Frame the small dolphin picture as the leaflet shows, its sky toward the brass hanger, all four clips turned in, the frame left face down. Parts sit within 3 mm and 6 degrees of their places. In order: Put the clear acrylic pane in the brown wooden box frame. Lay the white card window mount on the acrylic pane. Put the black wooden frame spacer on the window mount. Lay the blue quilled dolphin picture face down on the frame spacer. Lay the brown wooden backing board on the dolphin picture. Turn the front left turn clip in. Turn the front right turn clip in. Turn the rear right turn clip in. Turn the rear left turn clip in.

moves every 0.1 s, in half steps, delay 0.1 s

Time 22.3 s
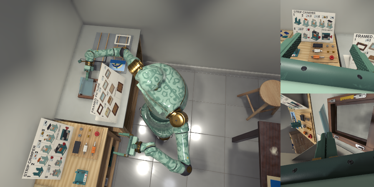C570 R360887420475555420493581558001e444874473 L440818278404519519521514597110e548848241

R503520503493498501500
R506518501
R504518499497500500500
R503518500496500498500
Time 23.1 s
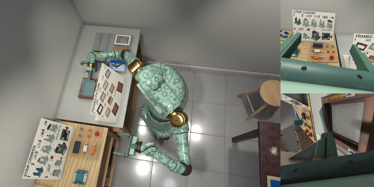C570 R360896420479549415495586551001e443876471 L440818278404519519521514597110e548848241

R488508502498500481500
R488506502497500484500
R491504502498502488500
R496502501501502494500
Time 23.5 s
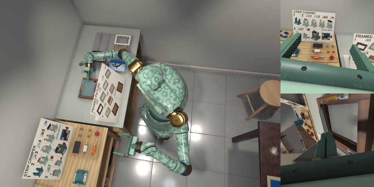C570 R358897420485549414506587549001e438873471 L440818278404519519521514597110e548848241

hold
hold
R500500500500500500527
hold
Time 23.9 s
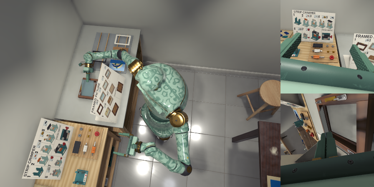C570 R357898420486550414508587549002e437873471 L440818278404519519521514597110e548848241

hold
hold
R501500502
R501508502509500498500
R503516503522498495500
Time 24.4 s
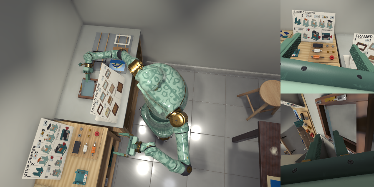C570 R357898420486550415508586550028e437873471 L440818278404519519521514597110e548848241

R502522506532498495500
R502524512536498494500e485472510
R503522513536498494500
R503516516532500495500
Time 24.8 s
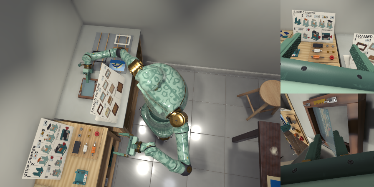C570 R358903422490569429511572568028e434867473 L440818278404519519521514597110e548848241

R503508516523500497500
R504498517512500498500
R505484522
R505472529
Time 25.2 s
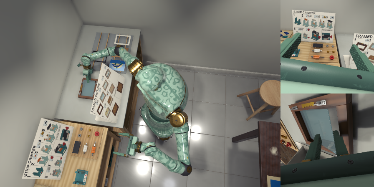C570 R358904425492579439512561578028e434863475 L440818278404519519521514597110e548848241

R505462535
R506462533
R503476520
hold
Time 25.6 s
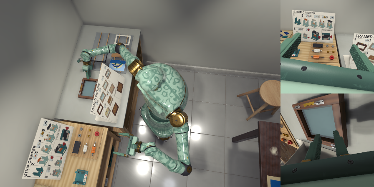C570 R359897432491579439512562578028e435859478 L441818278404519519521514597110e548848241

R500498500
hold
hold
hold
R511498517504502502500
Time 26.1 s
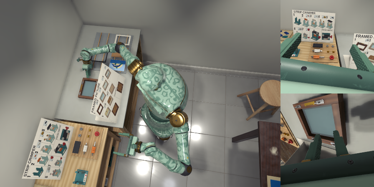C570 R359896432491579439512562578028e435859478 L440818278404519519521514597110e548848241

R526496536507502505500
R544492557512502508500
R555490574514504512500
R566490588517506512500
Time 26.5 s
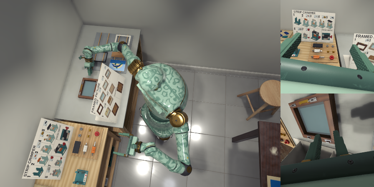C570 R366895441486582445511557582028e447861482 L440818278404519519521514597110e548848241

R572490596520506512526e594510522
R573492600520506512500
R574494602520504512500
R574496602520504512500
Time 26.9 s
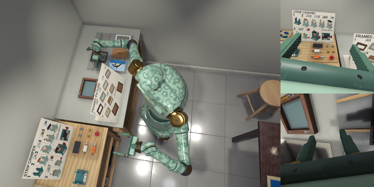C570 R381894462475587457510546588054e467862486 L440818278404519519521514597110e548848241

R574498602520506512500
R574500602520506512500
R574502602523504512500e585496488
R574504602523506512500e580500482
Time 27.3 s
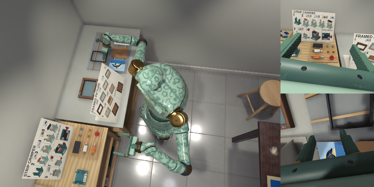C570 R397893484465589472510533594054e487860485 L441818278404519519521514597110e548848241

R574506602520506512500e575500478
R574508602520506512500e566498477
R574510602522506511500e556498478
R574512602523506510500e551504474
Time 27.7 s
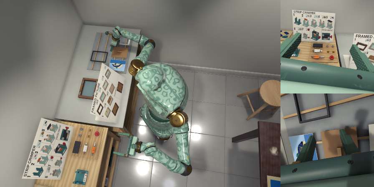C570 R413894506456589488511519597054e502860480 L441818278404519519521514597110e548848241

R573512600522506511500e540508476
R570514593520506509500e529510479
R562514584518506509500
R547512565513504507500
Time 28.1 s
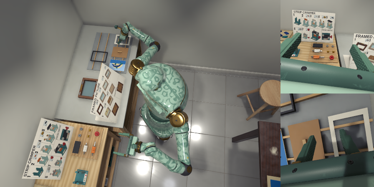C570 R428897526449586503514505599054e509862476 L441818278404519519521514597110e548848241

R532508546511504504500
R516504523507502502500
hold
R500500500
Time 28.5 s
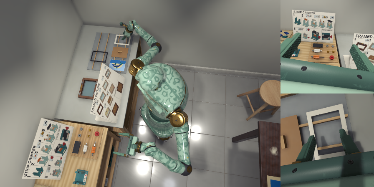C570 R434899534446584509516499599054e510862475 L441818278404519519521514597110e548848241

R500500500
R498502501
R493512501
R486522501
R478534502
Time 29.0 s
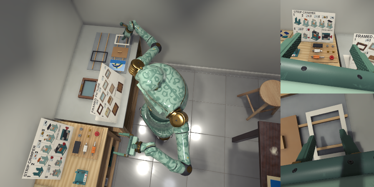C570 R433900535446584509516500599054e509863475 L441818278404519519521514597110e548848241

R478542502498500501500
R484540503
R491530502
R497520500e491518495
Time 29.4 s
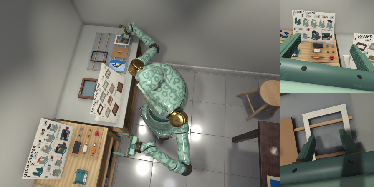C570 R429909535446584508516501599054e505867475 L440818278404519519521514597110e548848241

R499514498
hold
R501502502500502500514
hold
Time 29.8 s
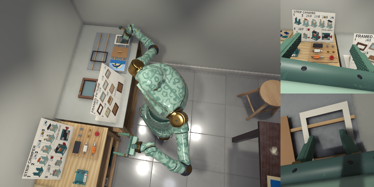C570 R429911535446584509516500599054e504869474 L440818278404519519521514597110e548848241

R500500500500500500500
hold
hold
hold
R500484500
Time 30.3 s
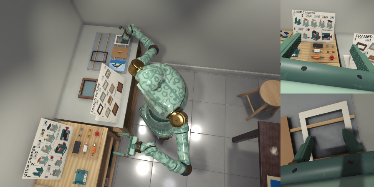C570 R429911535446584509517501599064e504869474 L441818278404519519521514597110e548848241

R499468498
R492454493502496499500
R480450485500492497500
R458454470502486496500
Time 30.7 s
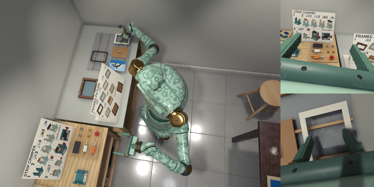C570 R427904534446584508515500599064e505864477 L441818278404519519521514597110e548848241

R437462453503478495500
R420476439505470493500e460484527
R410486426504466492500e452488526
R408492417504464492500e443486528
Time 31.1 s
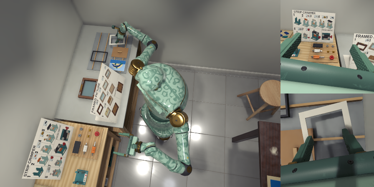C570 R413897523449586501497497600064e498860482 L441818278404519519521514597110e548848241

R410492413505464493500e439486526
R414494410505462493500e436486523
R416494406503462495500e431488520
R421496405502462496500e430490515
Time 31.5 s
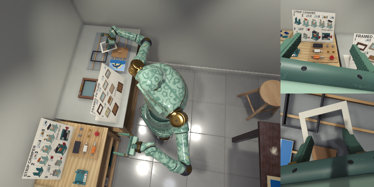C570 R393896504456589491469494595064e484857487 L441818278404519519521514597110e548848241

R425498401502460496500e428488512
R432500396503460497500e424490507
R435500393502460499500
R441500391500460500500
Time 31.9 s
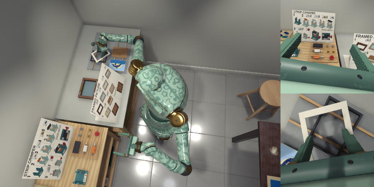C570 R377896482463591481443493582064e468855489 L440818278404519519521514597110e548848241

R444502389500460500500
R448504385498462501500
R454506383497462503500
R460508383497462503500
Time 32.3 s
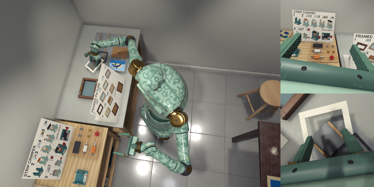C570 R365897458470591471422494562064e451852487 L440818278404519519521514597110e548848241

R465508380495462504500
R469510379495462504500
R475512379495462507500
R478510387495466507500
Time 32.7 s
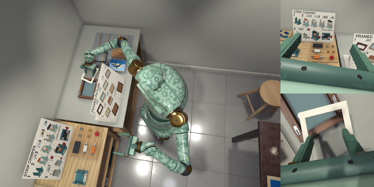C570 R358900432478590462407493537064e434846482 L440818278404519519521514597110e548848241

R484508397494470505500
R489506422494478505500
R493506447495484504500
R496502473
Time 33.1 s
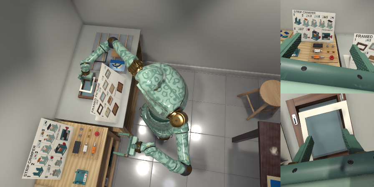C570 R355902412483588456402490518064e421833474 L440818278404519519521514597110e548848241

hold
hold
hold
hold
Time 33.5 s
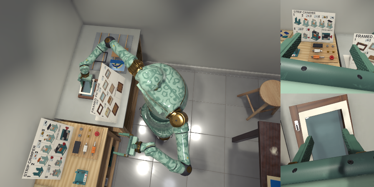C570 R354902410484588455402490516064e420832474 L440818278404519519521514597110e548848241

R503506497498500501500
R505512496
R505518496
R503520495498498501500
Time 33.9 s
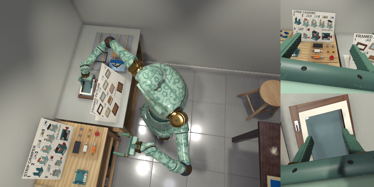C570 R355904409483587454402490516064e419831473 L440818278404519519521514597110e548848241

R503516495
R505512496
R506508495
R506508495
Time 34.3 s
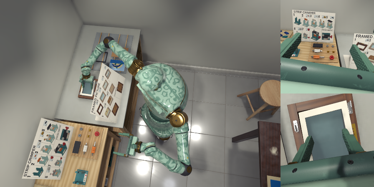C570 R355908408483587453402489515064e418829472 L440818278404519519521514597110e548848241

R502510496499500498500
R502510499
R501510502497500497500
R501512502495500494500
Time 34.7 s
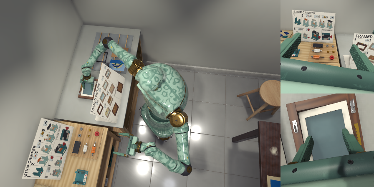C570 R356910407484587453402490515064e416828470 L440818278404519519521514597110e548848241

R500512503492500491500
R500512503491502492500
R500510503492502493500
R500506503493500495500
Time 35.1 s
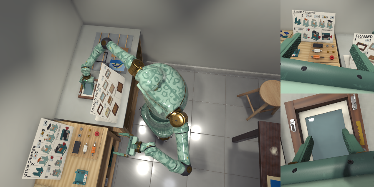C570 R356913407489585448401497516064e414828468 L440818278404519519521514597110e548848241

R498504501
R498502501499500498500
hold
hold
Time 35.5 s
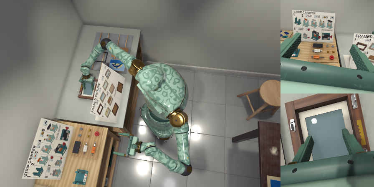C570 R355913407491583445401500516064e413828467 L441818278404519519521514597110e548848241

R500502500501500502490
hold
hold
R500502503
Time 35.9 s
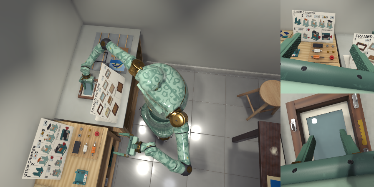C570 R356913407491583445401500516055e413828467 L441818278404519519521514597110e548848241

R500500503
R498488501
R500474500
R502456499
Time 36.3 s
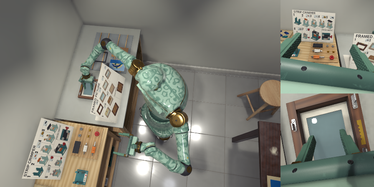C570 R355911407491583446401500516054e415828469 L440818278404519519521514597110e548848241

R502446499
R500450500
R500464500
R502482499
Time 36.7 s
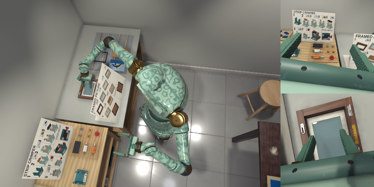C570 R355901408491584446401500516054e419830473 L440818278404519519521514597110e548848241

hold
R501498502
hold
hold
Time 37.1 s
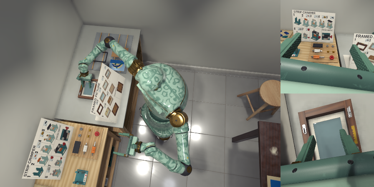C570 R355900408491584446401500516054e419831473 L440818278404519519521514597110e548848241

R507494518502510499500
R513490538505522496500
R517488563508536494500
R523484586509548492500
